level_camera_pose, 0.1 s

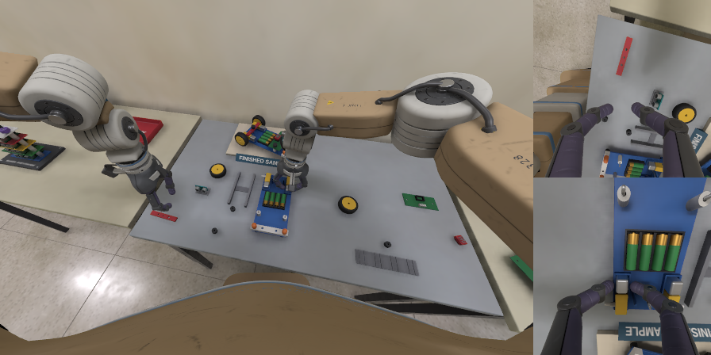R 76 534 337, -1 100 4, -98 -2 19, 23, tips 0 -20 146, 0 19 146. L -268 440 244, 0 100 1, -7 -1 100, 26, tips 0 22 146, 0 -21 147. Base. Head 0 54. Camera 1375, 0 81 58, 100 0 0
R519633334499600504402498519023t500500500i500500500 L433610311500600501493499600026t500500500i500500500 B500500500 E500500

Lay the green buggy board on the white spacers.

R519633334499600504402498519024i500501500 L433610311500600501493499600025t500500501 E501500
